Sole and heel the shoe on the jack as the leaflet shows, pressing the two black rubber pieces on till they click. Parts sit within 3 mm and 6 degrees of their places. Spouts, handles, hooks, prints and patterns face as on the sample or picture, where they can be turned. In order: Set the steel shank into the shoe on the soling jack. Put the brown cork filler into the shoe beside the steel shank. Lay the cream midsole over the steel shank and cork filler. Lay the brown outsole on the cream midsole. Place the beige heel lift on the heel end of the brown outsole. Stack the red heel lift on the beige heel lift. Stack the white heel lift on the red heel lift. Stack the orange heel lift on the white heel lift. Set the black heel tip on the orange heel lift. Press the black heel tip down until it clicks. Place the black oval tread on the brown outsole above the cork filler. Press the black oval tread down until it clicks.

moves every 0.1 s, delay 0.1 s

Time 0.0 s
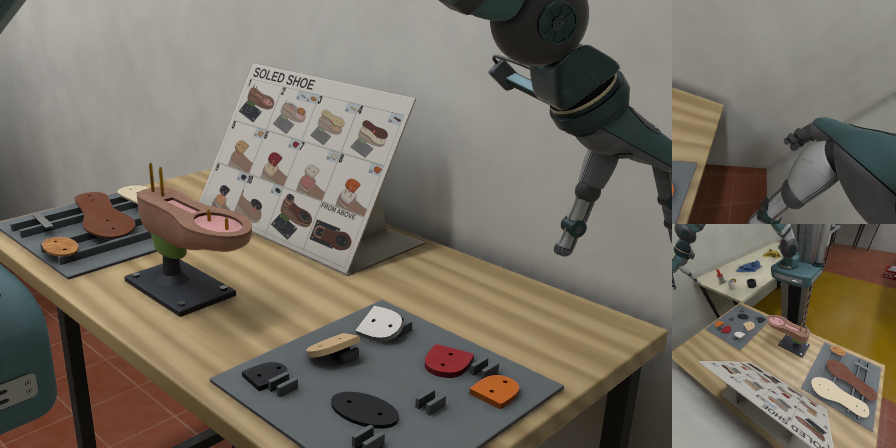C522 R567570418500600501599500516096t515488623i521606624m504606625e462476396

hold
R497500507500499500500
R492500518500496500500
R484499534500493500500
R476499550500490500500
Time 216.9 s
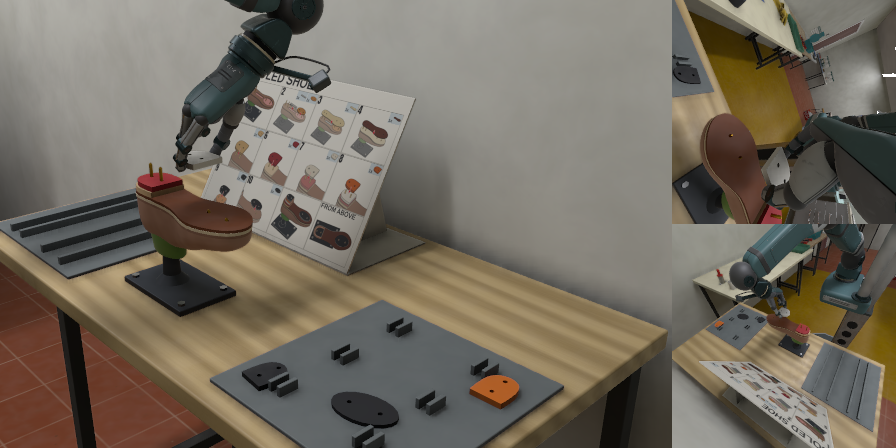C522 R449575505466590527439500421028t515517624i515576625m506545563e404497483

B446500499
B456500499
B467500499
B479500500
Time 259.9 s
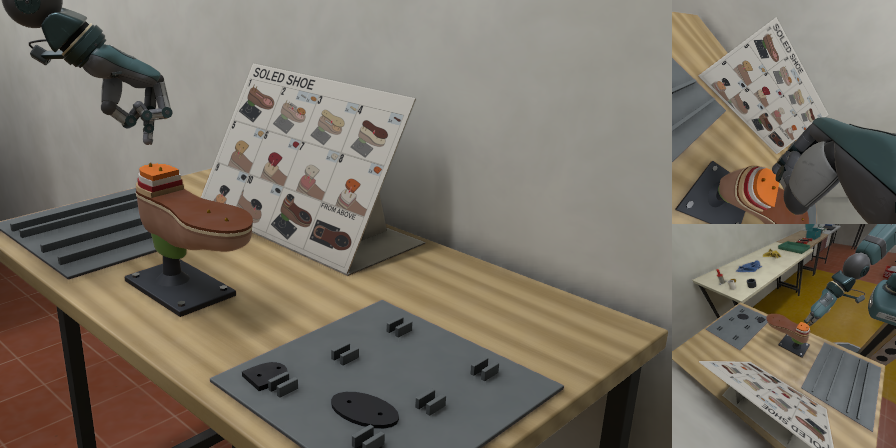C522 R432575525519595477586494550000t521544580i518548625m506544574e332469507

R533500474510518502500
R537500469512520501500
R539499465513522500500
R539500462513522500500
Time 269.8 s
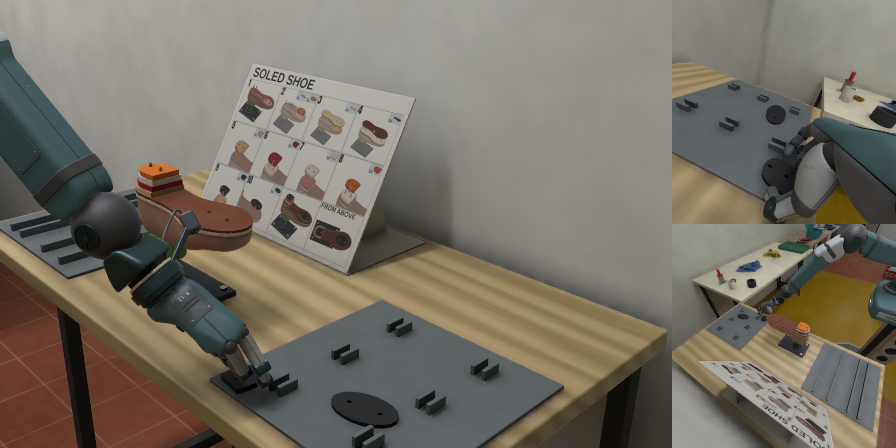C522 R473626449533590529566500425032t515514616i515579617m506544566e373520474

hold
Rt500500493i500500493
Rt500499500i500501500m500500502
Rt500501499i500500498
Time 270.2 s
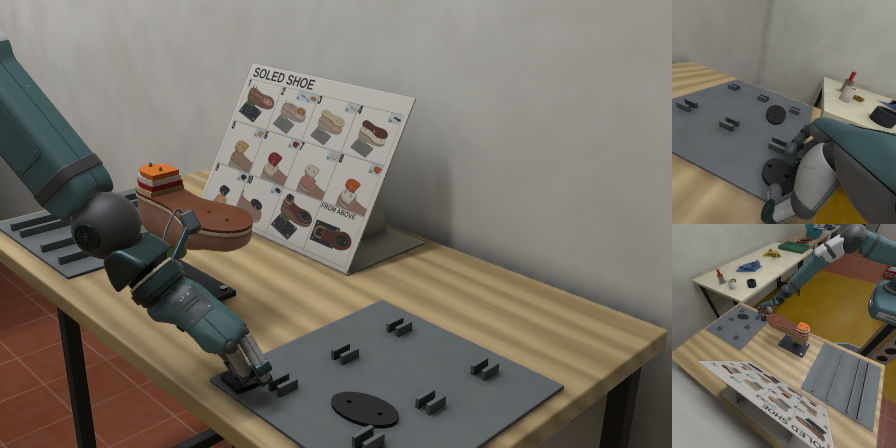C522 R473626449532590529566500425031t516515609i516579609m506543574e373520474

Rt500502499i500498499
Rt500505498i500496498m500500497
hold
Rt500499499i500500499m500500499
Rm500500502
Ri500502500
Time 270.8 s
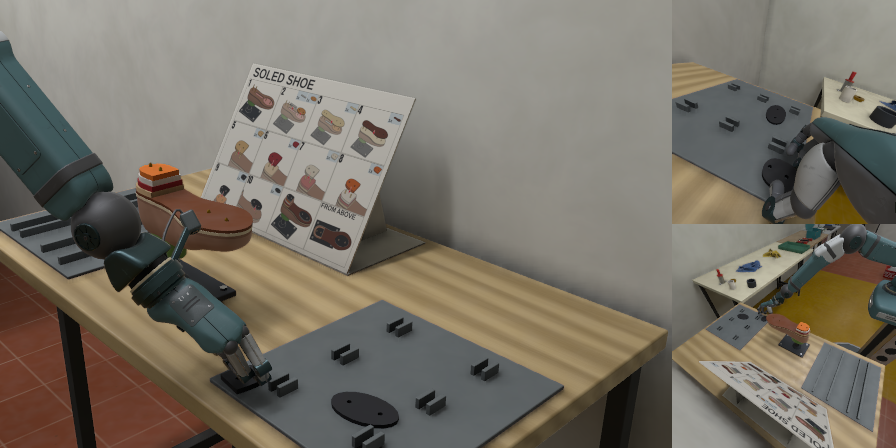C522 R473626449532590529566500425027t516518607i516576607m506543572e373520474

Rt500499500
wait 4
R499504500
R499509500
R499511500
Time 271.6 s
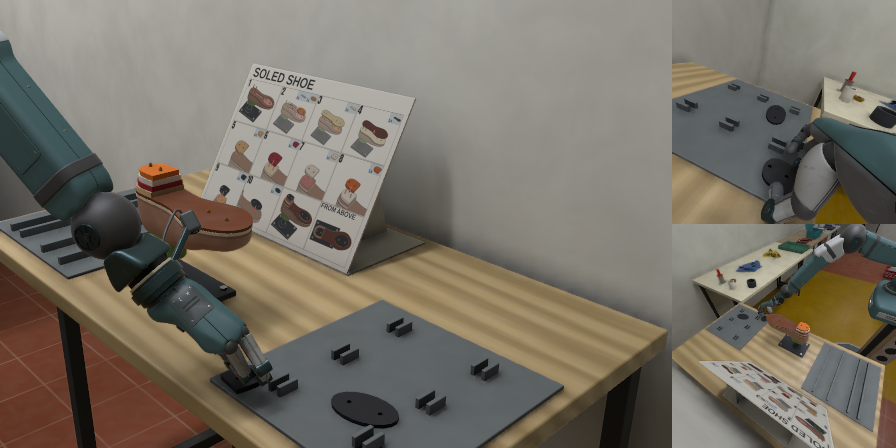C522 R473627449532590529566500425029t516516607i516578608m506543574e374521474

R500510499
hold
R499503500
Rt500505500i500495500
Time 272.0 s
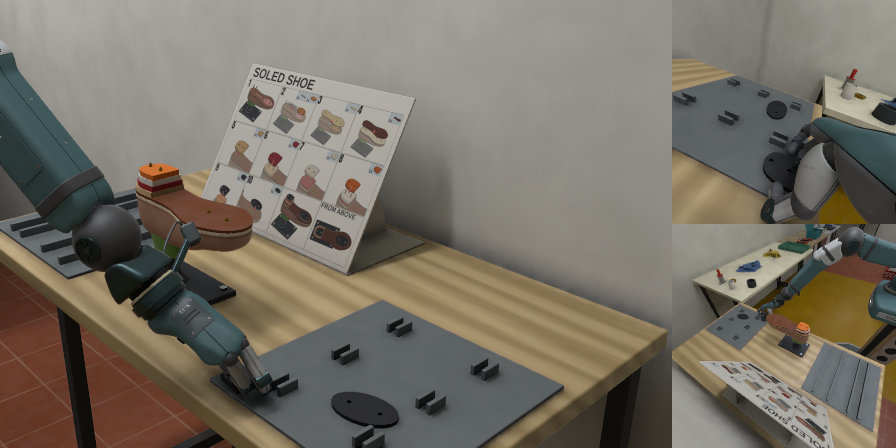C522 R473629449533590528566500425029t516516607i516578608m506543574e374523474

hold
R500502500i500495500
Rt500504500i500495500
Rt499500500i500499500
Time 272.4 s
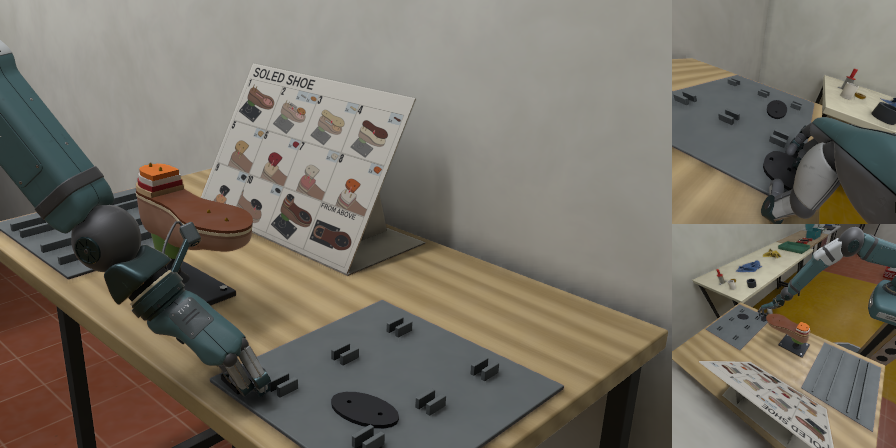C522 R473629449533590529566500425024t517519607i516573608m506543574e374523474

Rt500501499i501498499m500500498
Ri500498499m500500497
Rt500503499m500500497
Ri500497500m500500497
hold
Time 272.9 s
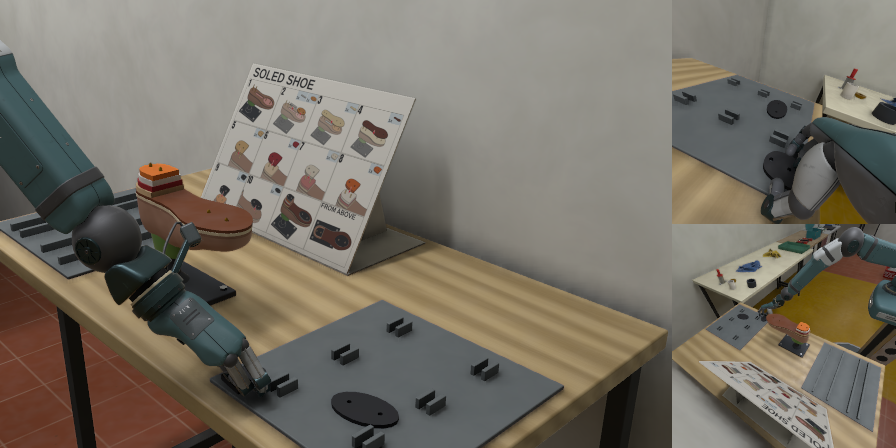C522 R473630449533590528566500425022t517520606i517572607m506544570e374523474

Rm500500497
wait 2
R500500500m500501498
hold
R500499500
R500497500
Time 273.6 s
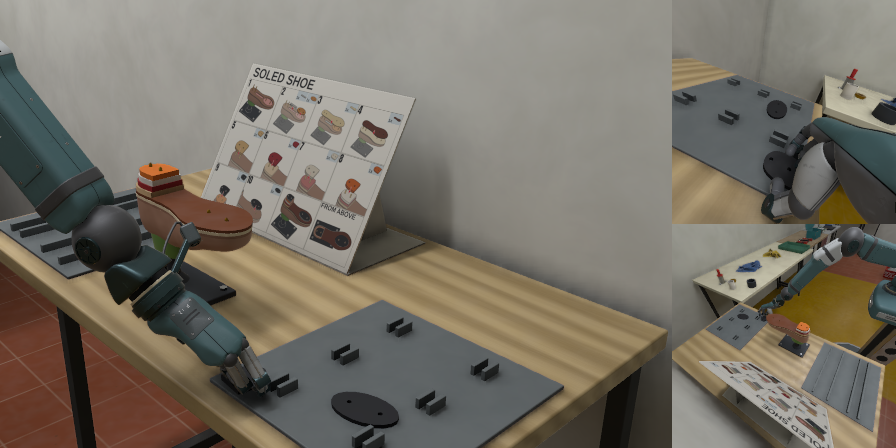C522 R473629449533590528566500425023t517521606i517572608m506544566e374523474

R500495500m500499501
R500491500t499501500
R500489500
R500489500
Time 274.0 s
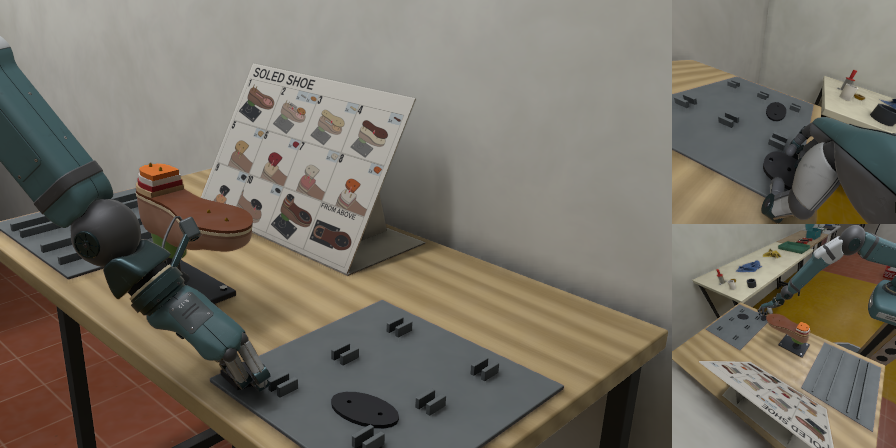C522 R473626449533590528566500425022t516521607i517572608m506544567e373520474

R502492500
R512496496499499501500
R523498492498497501500
R529501490497497502500
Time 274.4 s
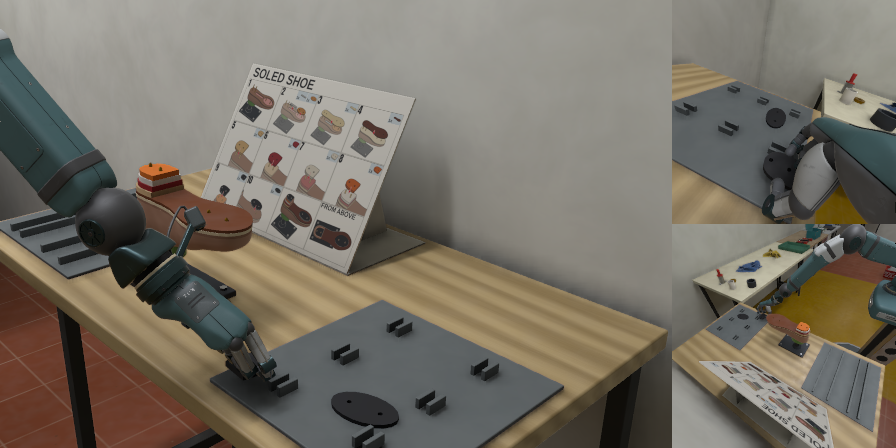C522 R477624447531591528567500426022t516521607i517572608m506544567e374523474

R529503490498497501500
R518504493
R507505497499499500500
R501503499
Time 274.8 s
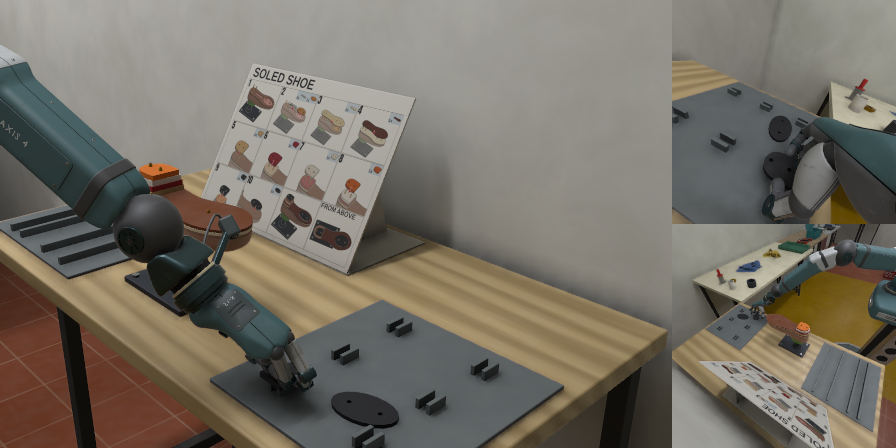C522 R485626445529592527569499428022t516521607i517572608m506544567e376533473

R500504500
R500504500
R499505500
hold
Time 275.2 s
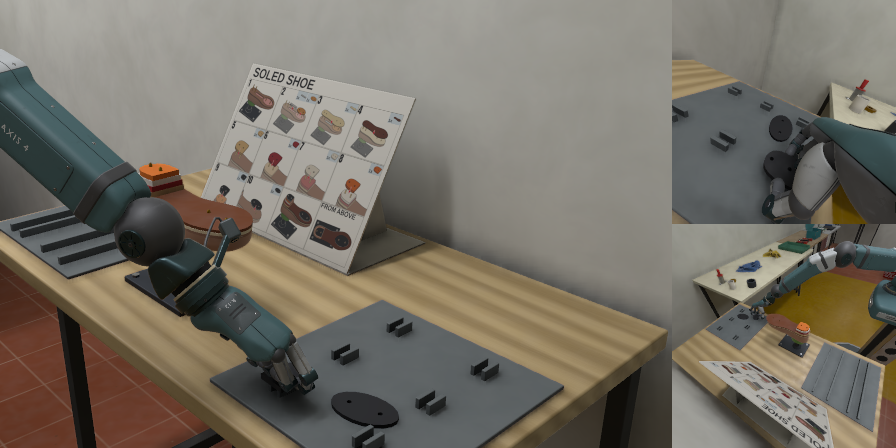C522 R485626445529592526570499428022t516521606i517572608m506544567e376534473

hold
Rt500502500i500497499m500500501
R500503500
Rm500501500
Rm500501499
Ri500497499
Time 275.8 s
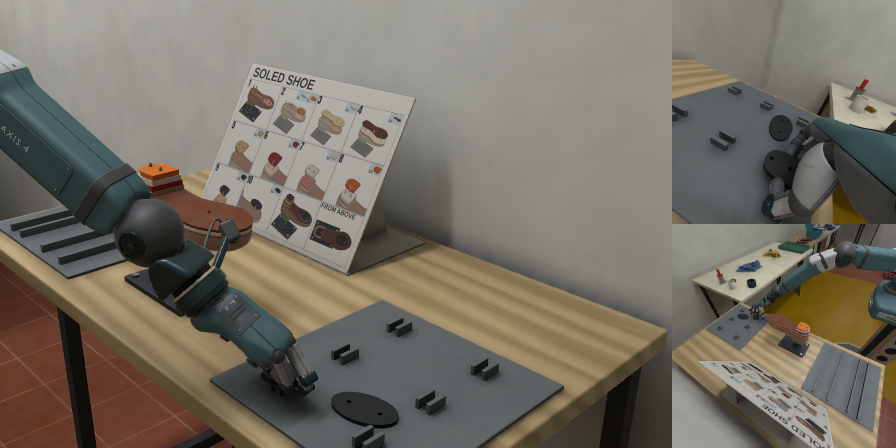C522 R485627445529592526570499428023t517520606i517572607m506544567e376534473

R499500500t500503499i500496499m500500498
R499496500
R500491500m500500498
R500486500t500502500i500497500
R500487500t500501500m500500501
